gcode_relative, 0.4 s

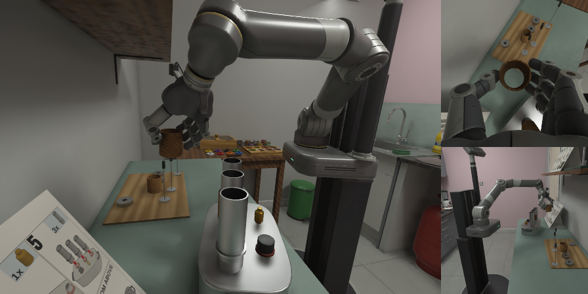R 583 375 314, 43 -50 -75, -77 -64 0, 57, tips 0 -41 176, 30 36 178, 0 40 179, -30 36 178. Base. Camera 446 896 419, 2 -97 -24, -100 -3 4

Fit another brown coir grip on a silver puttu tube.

G91 G1 X-63.0 Y69.7 Z12.7 A-0.1 B0.1 C-0.4 S41.9
